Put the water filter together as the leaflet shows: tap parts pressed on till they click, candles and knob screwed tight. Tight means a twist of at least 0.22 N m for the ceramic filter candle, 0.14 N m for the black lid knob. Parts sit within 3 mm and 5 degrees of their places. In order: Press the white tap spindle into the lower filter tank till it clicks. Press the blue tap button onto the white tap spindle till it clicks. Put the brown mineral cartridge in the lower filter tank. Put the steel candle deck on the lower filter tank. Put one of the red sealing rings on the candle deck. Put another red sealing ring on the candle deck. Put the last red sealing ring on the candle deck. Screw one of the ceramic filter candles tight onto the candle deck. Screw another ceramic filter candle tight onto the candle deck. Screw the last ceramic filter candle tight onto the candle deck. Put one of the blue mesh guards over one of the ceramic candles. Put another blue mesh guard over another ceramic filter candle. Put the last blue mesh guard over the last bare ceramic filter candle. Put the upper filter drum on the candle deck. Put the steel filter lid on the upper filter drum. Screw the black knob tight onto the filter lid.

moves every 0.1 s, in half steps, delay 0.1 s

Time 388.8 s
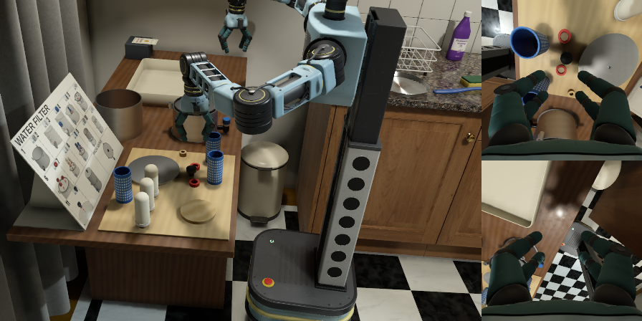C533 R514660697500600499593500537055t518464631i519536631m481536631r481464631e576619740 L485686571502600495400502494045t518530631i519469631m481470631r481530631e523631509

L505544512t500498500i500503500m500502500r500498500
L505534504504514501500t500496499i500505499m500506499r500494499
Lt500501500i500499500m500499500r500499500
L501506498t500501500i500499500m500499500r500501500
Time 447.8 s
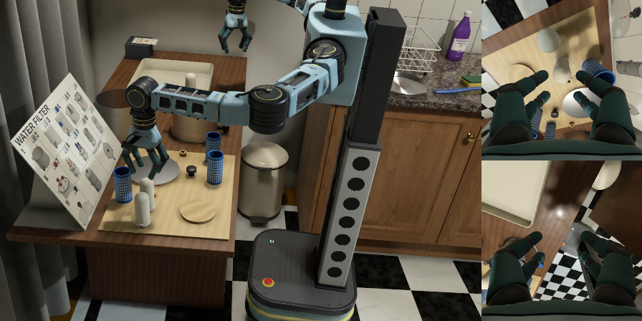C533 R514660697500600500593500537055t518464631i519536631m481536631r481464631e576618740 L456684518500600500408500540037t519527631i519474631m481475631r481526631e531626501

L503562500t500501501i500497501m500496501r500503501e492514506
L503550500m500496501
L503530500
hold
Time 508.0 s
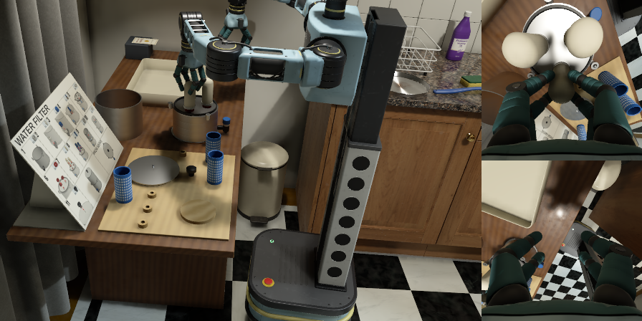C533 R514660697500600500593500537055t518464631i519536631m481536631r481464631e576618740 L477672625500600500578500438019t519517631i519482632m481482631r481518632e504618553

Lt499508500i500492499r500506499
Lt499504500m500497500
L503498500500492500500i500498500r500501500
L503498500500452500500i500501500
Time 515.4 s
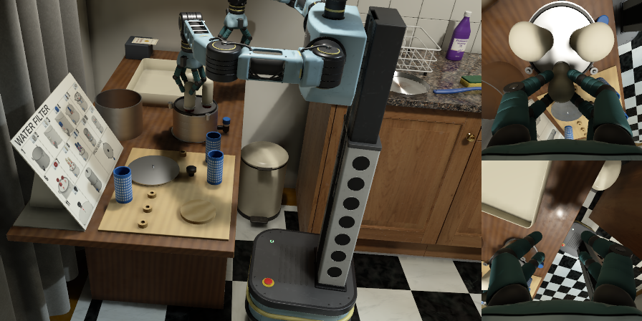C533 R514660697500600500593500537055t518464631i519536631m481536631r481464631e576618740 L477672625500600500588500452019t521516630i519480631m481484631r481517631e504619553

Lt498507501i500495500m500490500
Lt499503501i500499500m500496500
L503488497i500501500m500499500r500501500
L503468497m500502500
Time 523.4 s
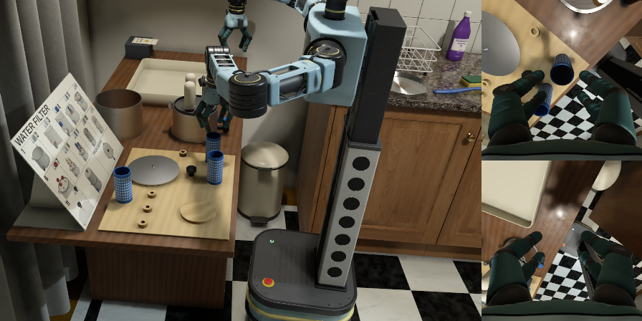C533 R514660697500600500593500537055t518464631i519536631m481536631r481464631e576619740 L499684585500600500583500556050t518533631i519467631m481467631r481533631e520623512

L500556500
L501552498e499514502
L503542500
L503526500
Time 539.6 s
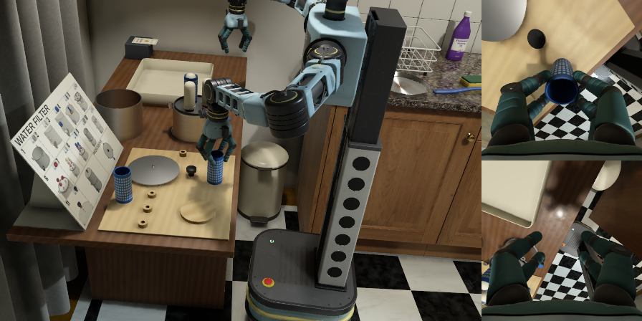C533 R514660697500600500593500537055t518464631i519536631m481536631r481464631e576619740 L502696557500600500581500559029t519523630i519478631m481478631r481522631e542624494

L497406531r500486496e475472511
L493394554t500492498i500515495m500514495r500485495
L491394576t500491498i500516495m500515495r500483495
L488396597498502499500
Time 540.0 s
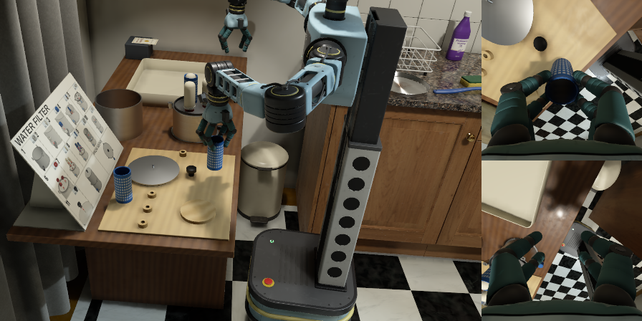C533 R514660697500600500593500537055t518464631i519536631m481536631r481464631e576619740 L501683562499600500581500559029t519523630i519478631m481479631r481522631e539621495

L486400616
L483404632
L482408642e400452615
L484414646e411452627
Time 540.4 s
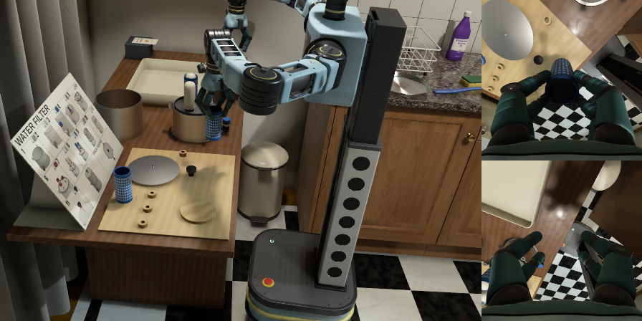C533 R514660697500600500593500537055t518464631i519536631m481536631r481464631e576619740 L498667579500600499581500558029t519522630i519478631m481479631r481522631e524615507

L482418648502502501500e425450638
L483422650e439452643
L483422650
L482426648502502501500
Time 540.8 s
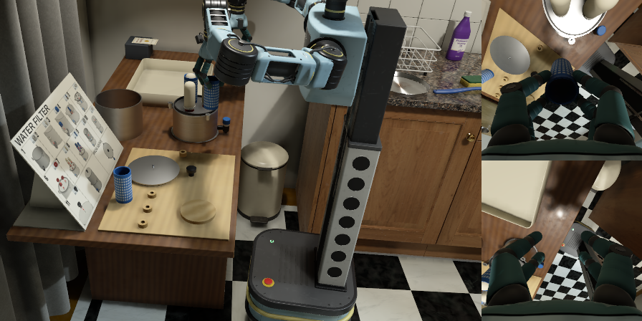C533 R514660697500600500593500537055t518464631i519536631m481536631r481464631e576619740 L495653603500600499582500558029t519522630i519478631m481479631r481522631e510607529

L482432642
L486452622
L489480593503502503500
L493500557
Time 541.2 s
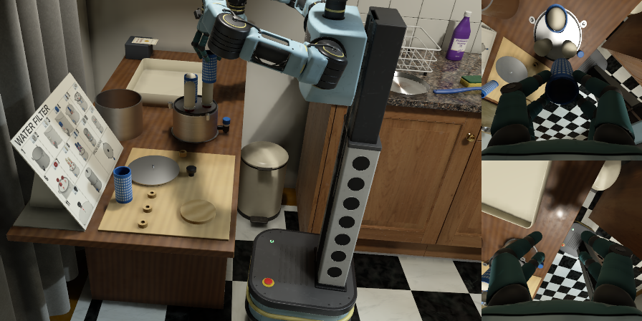C533 R514660697500600500593500537055t518464631i519536631m481536631r481464631e576619740 L492642627501600498582500557029t519522630i519478631m481479631r481522631e507600554

L497506529
L498506509
hold
hold
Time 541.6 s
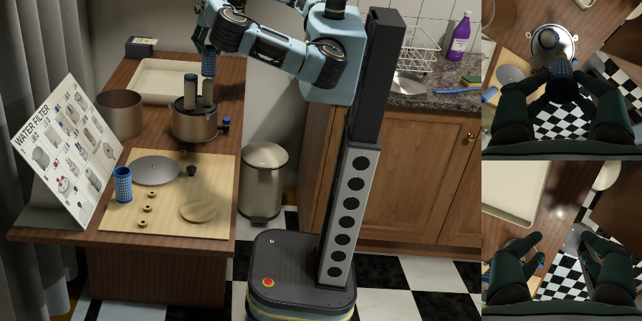C533 R514660697500600500593500537055t518464631i519536631m481536631r481464631e576619740 L492642635500600499583500556029t519522630i519478631m481479631r481522631e507600561

hold
hold
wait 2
L502498494
hold
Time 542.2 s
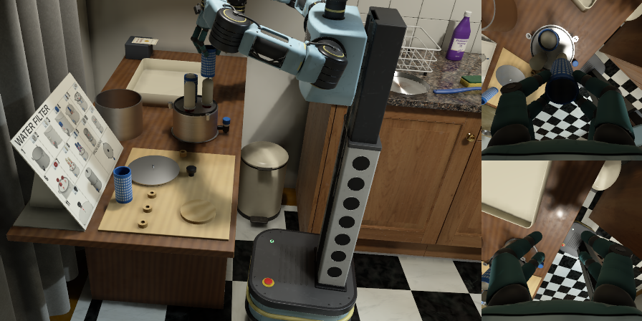C533 R514660697500600500593500537055t518464631i519536631m481536631r481464631e576619740 L491642635500600500583500556029t519522630i519478631m481479631r481522631e507600561

hold
hold
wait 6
L503508497501500498500
L501518498
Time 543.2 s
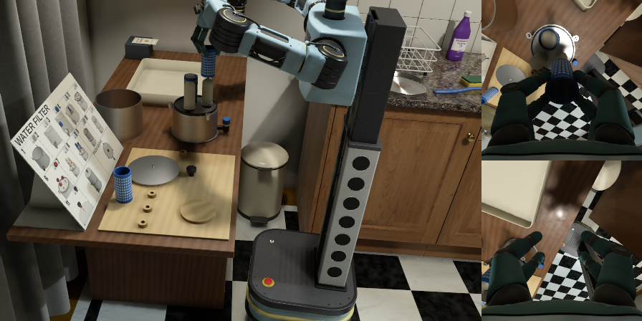C533 R514660697500600500593500537055t518464631i519536631m481536631r481464631e576619740 L491642635499600500583501556029t519522630i519478631m481479631r481522631e507600561

L501526498
L503532497
L504538498
L504544498
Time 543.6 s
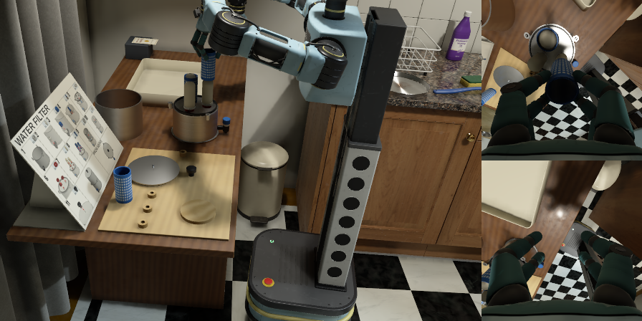C533 R514660697500600500593500537055t518464631i519536631m481536631r481464631e576619740 L491646635500600500583500556029t519522630i519478631m481479631r481522631e507602560

L503554497t499491497i501516495m501514495r501484494
L503566497
L503574497
L503576497
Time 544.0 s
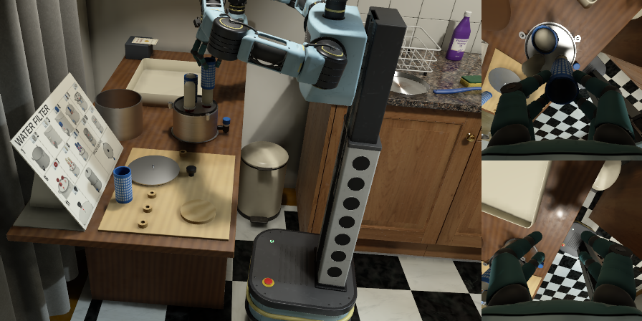C533 R514660697500600500593500537055t518464631i519536631m481536631r481464631e576619740 L491654635500600500583500556029t519522630i519478631m481479631r481522631e506606559

L503570497
L503562497
L503550497
L503538497
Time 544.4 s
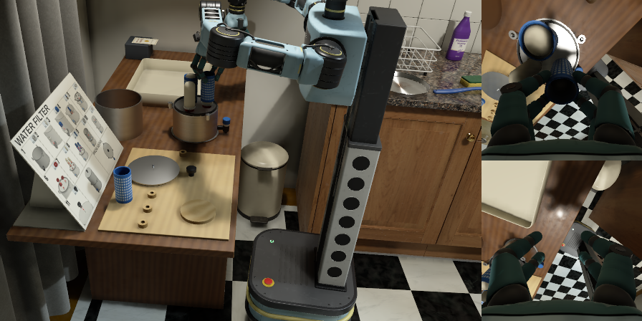C533 R514660697500600500593500537055t518464631i519536631m481536631r481464631e576619740 L491665635500600500583500556029t519522630i519478631m481479631r481522631e505612559

L503524497
hold
hold
L501500498
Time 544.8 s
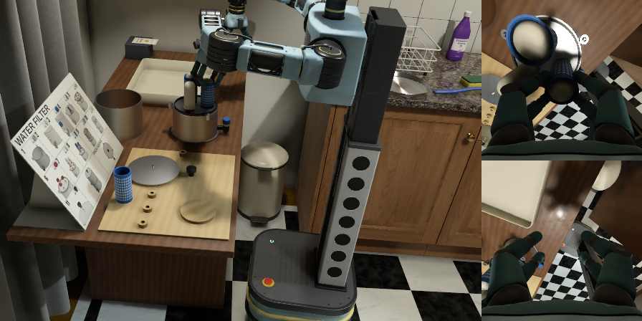C533 R514660697500600500593500537055t518464631i519536631m481536631r481464631e576619740 L492671635500600500583500556029t519522630i519478631m481479630r481522631e504614559

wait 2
Lt500496499i501508498m501507498r501492498
Lt500501500i500501500m500501500r500500501
Lt500502500i500498500m500498500r500502500
Lt500504500i500496500m500496500r500504500
Lt500506500i500493500m500493500r500507499
Lt500506501m500492500r500507500
Lt500503501m500495500r500504500
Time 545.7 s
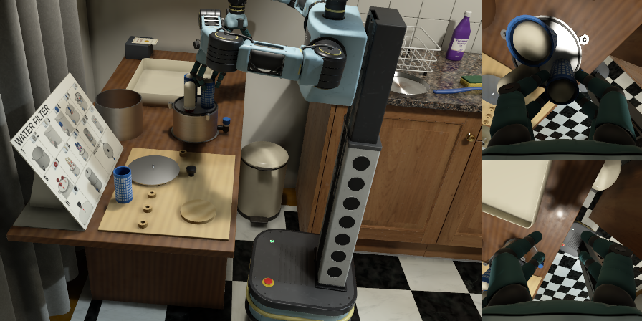C533 R514660697500600500593500537055t518464631i519536631m481536631r481464631e576619740 L491672635500600500583500556037t519527630i519474631m481475631r481526631e504614559

hold
L503488497
L503466497
L496446486500496500500
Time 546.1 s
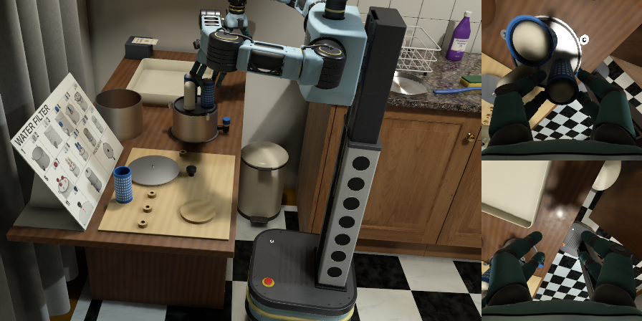C533 R514660697500600500593500537055t518464631i519536631m481536631r481464631e576619740 L492671635500600500583500556044t519530631i519470631m481470631r481530631e504614559

L486434467498490499500
L472444440498482499500t500503500i500497500m500497500r500503500
L460466414500476500500
L450492392500470500500r500503500e509494416
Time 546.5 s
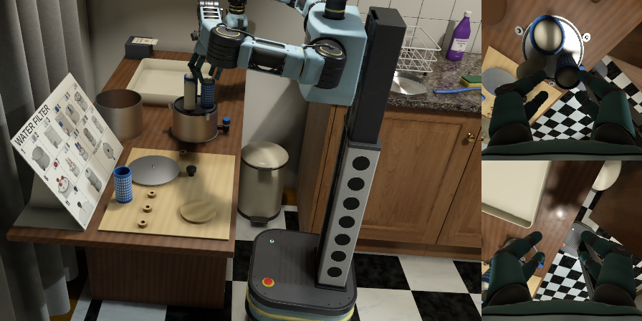C533 R514660697500600500593500537055t518464631i519536631m481536631r481464631e576619740 L489662631500600500580500560045t519530631i519469631m481470631r481530631e505610555

L442508377500464500500e514500407
L438518369498460499500
L436524365498458499500
L436530362497460500500
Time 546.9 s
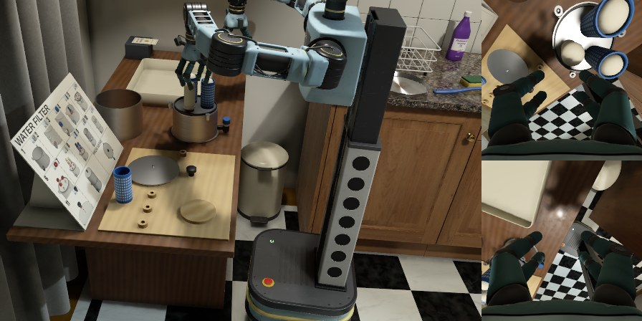C533 R514660697500600500593500537055t518464631i519536631m481536631r481464631e576619740 L481662615500600501569499572049t519533631i519467631m481468631r481533631e507610540

L436532362499460502500
L436534362499460502500
L436536362499458502500
L436536362497458500500
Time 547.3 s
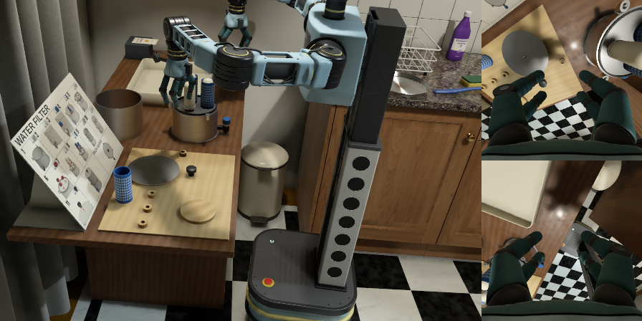C533 R514660697500600500593500537055t518464631i519536631m481536631r481464631e576619740 L468667590501600501548499588049t519533631i519467631m481467631r481533631e511613526

L436536362497458500500
L436538362499460502500
L435538364499460502500
L436538365499460502500
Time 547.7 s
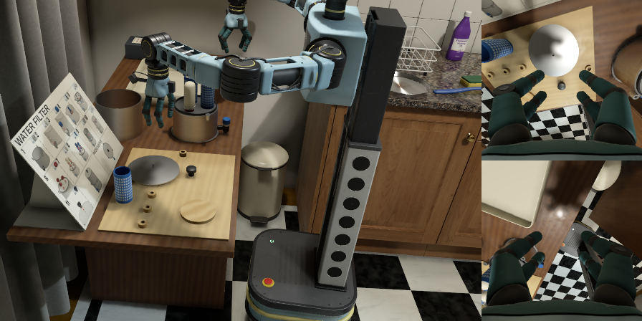C533 R514660697500600500593500537055t518464631i519536631m481536631r481464631e576619740 L457673568501600500526499597049t519533631i519467631m481467631r481533631e515616518

L436536365499458502500
L438534369499460502500
L441532374497462503500
L451528393497468503500
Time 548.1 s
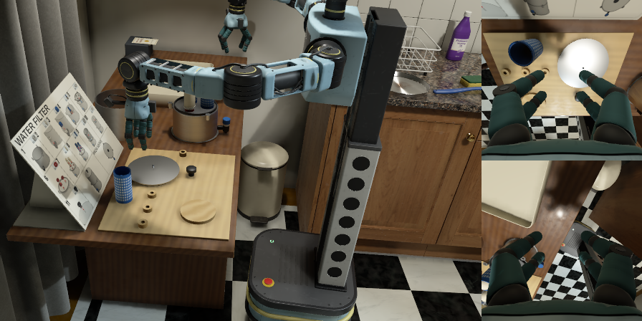C533 R514660697500600500593500537055t518464631i519536631m481536631r481464631e576619740 L446680546501600501503499600049t519533631i519467631m481467631r481533631e516620516

L462522418497476503500
L474514447497484503500
L486506473
hold
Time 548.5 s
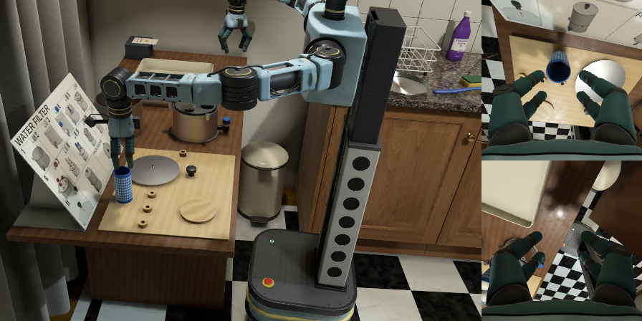C533 R514660697500600500593500537055t518464631i519536631m481536631r481464631e576619740 L438684530501600501487500599049t519533631i519467631m481467631r481533631e514622520

hold
hold
L502498501500500500500
hold
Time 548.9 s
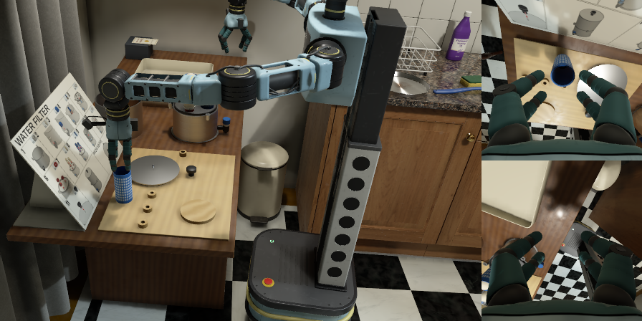C533 R514660697500600500593500537055t518464631i519536631m481536631r481464631e576619740 L437684529500600500485500599049t519533631i519467631m481467631r481533631e514622520

hold
hold
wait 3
L503498503
hold
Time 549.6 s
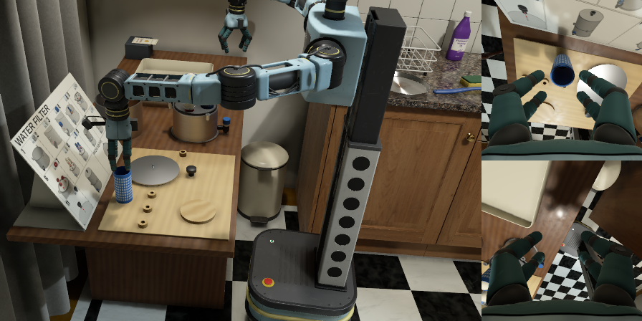C533 R514660697500600500593500537055t518464631i519536631m481536631r481464631e576619740 L437684529500600500485500599049t519533631i519467631m481467631r481533631e513622521

hold
hold
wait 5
L503518500
L503536500
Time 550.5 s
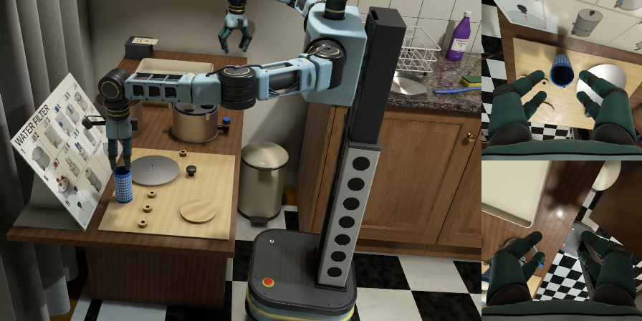C533 R514660697500600500593500537055t518464631i519536631m481536631r481464631e576619740 L437684529500600500485500599049t519533631i519467631m481467631r481533631e513622521

L503550500
L503554500
L503548500
L503538500
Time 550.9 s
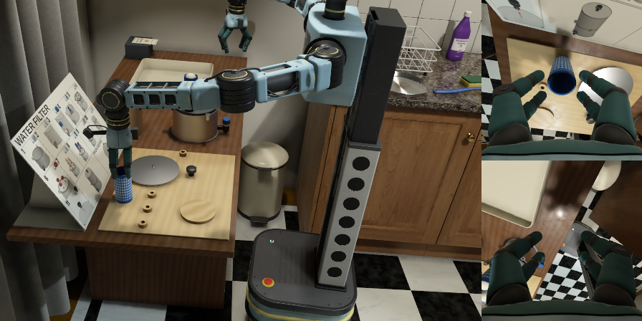C533 R514660697500600500593500537055t518464631i519536631m481536631r481464631e576619740 L437692529501600500485500599049t519533631i519467631m481467631r481533631e513625522

L503524500
hold
hold
Lt500495500i500505500m500505500r500495500
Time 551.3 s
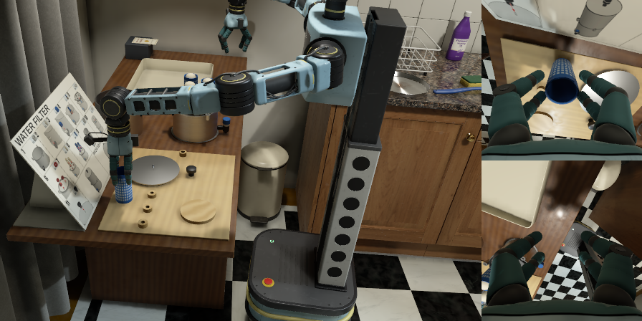C533 R514660697500600500593500537055t518464631i519536631m481536631r481464631e576619740 L437697529500600500485500599049t519533631i519467631m481467631r481533631e513627523

hold
Lt500495500i500505500r500495500
Lt500495500i500505500m500505500r500495500
Lt500495500i500505500m500504500r500495500
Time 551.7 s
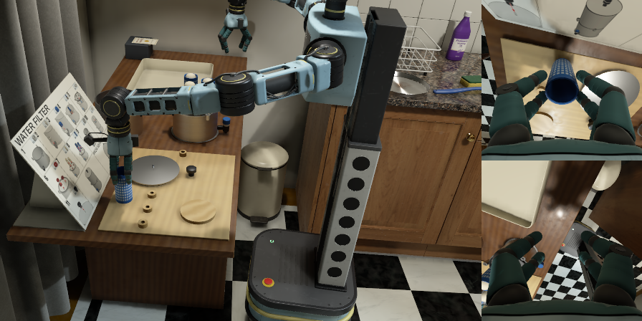C533 R514660697500600500593500537055t518464631i519536631m481536631r481464631e576619740 L437697529500600500485500599040t519528631i519472631m481472631r481528631e513628523

Lt500495500i500505500m500504500r500495500
Lt500495500i500505500m500504500r500495500
Lt500499500i500505500m500499500r500495500
Li500501500m500499500r500495500
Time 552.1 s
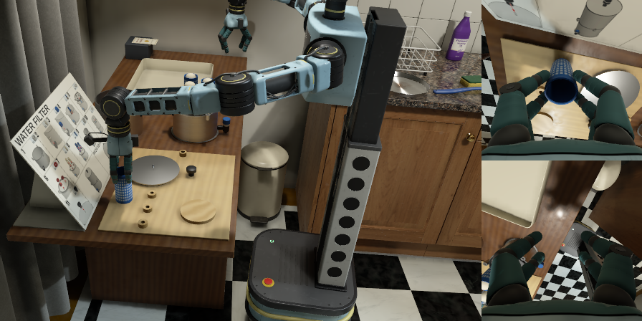C533 R514660697500600500593500537055t518464631i519536631m481536631r481464631e576619740 L437697529500600500485500599031t519523632i519476631m481475631r481523631e513627523

Lt500496499i500505499m500505499r500496499
Lt500491497i500511497m500513497r500491497
Lt500489497i500516495m500517496r500487496
Lt500492498i500513496m500512497r500489496
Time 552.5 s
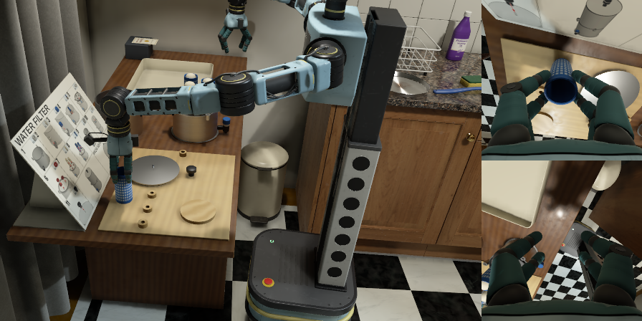C533 R514660697500600500593500537055t518464631i519536631m481536631r481464631e576619740 L437697529500600500485500599028t519521631i519477631m481476631r481521631e513627523

Li500512496
Lt499493498
L506486502
L506466508500498500500
L512442523500494500500e504470485
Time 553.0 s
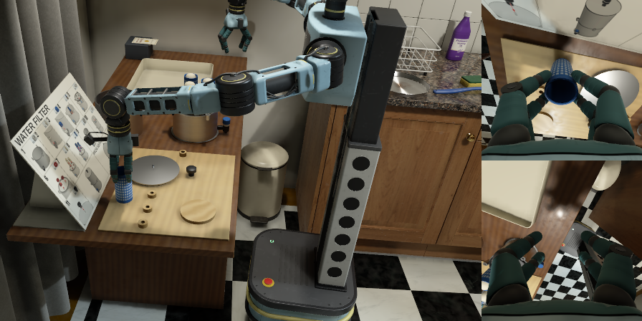C533 R514660697500600500593500537055t518464631i519536631m481536631r481464631e576619740 L437696529500600500485500599027t519521631i519478631m481477631r481521631e513627523

L521428549500486500500e508462481
L533420572500480500500e512458476
L539422593500474500500t500491498i500513496m500513496r500487496e510460485
L546424607501470498500t500490497i500515495m500515495r500485495
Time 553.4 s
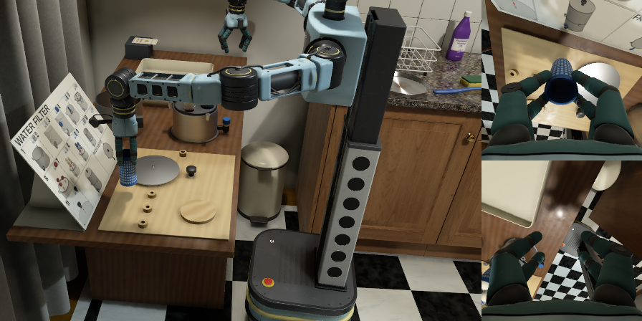C533 R514660697500600500593500537055t518464631i519536631m481536631r481464631e576619740 L440686536500600500479500598027t519521631i519478631m481477631r481521631e514622519

L550424618501468498500i500516495m500516495
L553424626501466498500
L555424630501464498500r500485495
L557426634501464498500
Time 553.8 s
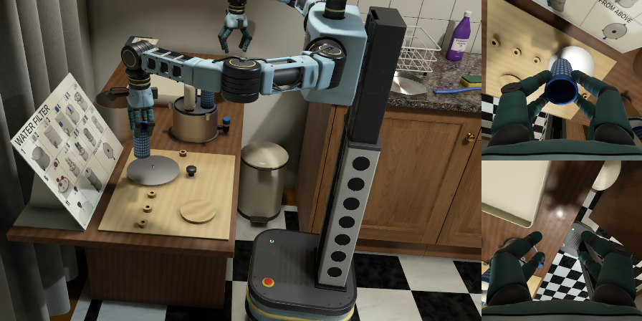C533 R514660697500600500593500537055t518464631i519536631m481536631r481464631e576618740 L448672557499600499460500592026t519520631i519478631m481477631r481521631e515616518

L557428634501464498500
L557430637501464498500
L557432637501464498500e474462565
L557432637501464498500
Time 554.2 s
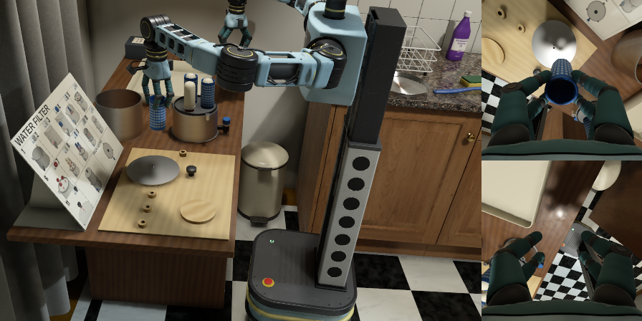C533 R514660697500600500593500537055t518464631i519536631m481536631r481464631e576618740 L457660579499600500442500582026t520520631i519478631m481477631r481521631e512611523

L557432634501464498500
L557430634501462498500
L557432634501462498500
L556436632501464498500
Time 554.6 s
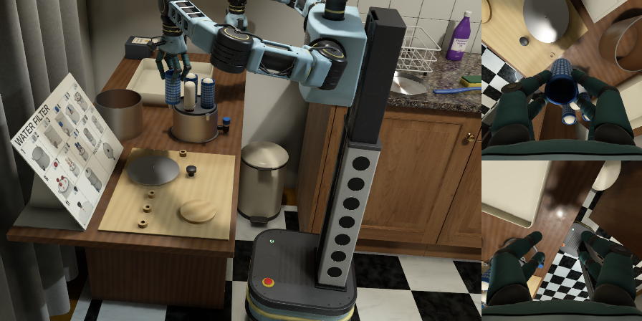C533 R514660697500600500593500537055t518464631i519536631m481536631r481464631e576619740 L467649601500600499426500568026t520520631i519478631m481478631r481521631e509604536

L553444626501466498500
L546464607500472500500
L536486581502478501500
L524504549502486501500
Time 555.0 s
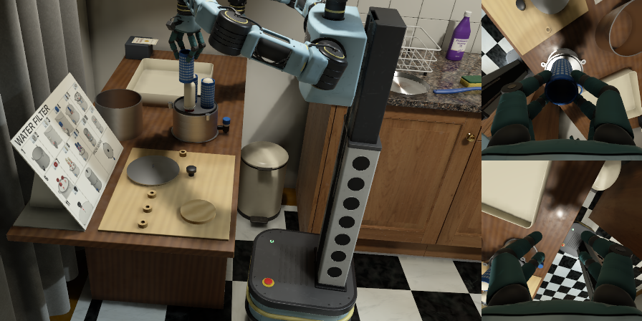C533 R514660697500600500593500537055t518464631i519536631m481536631r481464631e576619740 L475641621500600499415501553026t520520631i519478631m481478631r481521631e508599552

Lt499492497i501513495m501512496r501487495
L505504507t499494498i501511496m501510497r501489496
Lm501510497
Li501511497m501510497r501490497
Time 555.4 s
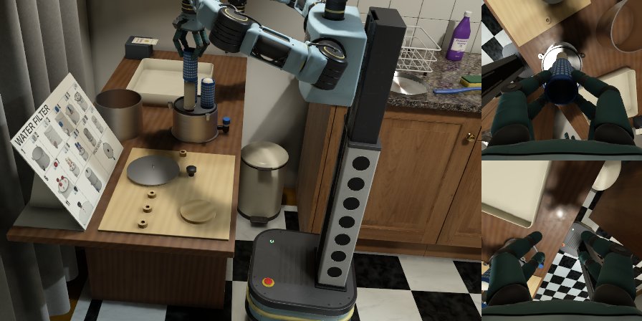C533 R514660697500600500593500537055t518464631i519536631m481536631r481464631e576619740 L477642626500600500413500549026t519520631i519478631m481477631r481521631e508599556

Li501511497m501510497
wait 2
L502500494
hold
L502500494
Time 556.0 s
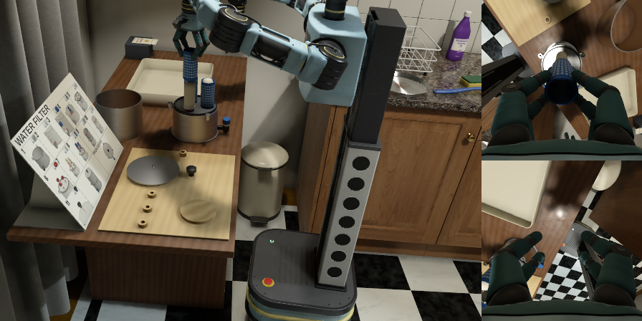C533 R514660697500600500593500537055t518464631i519536631m481536631r481464631e576619740 L477642626500600500413500549026t519521631i519478631m481477631r481521631e508599557

hold
hold
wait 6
L503508497501500498500
L501518496
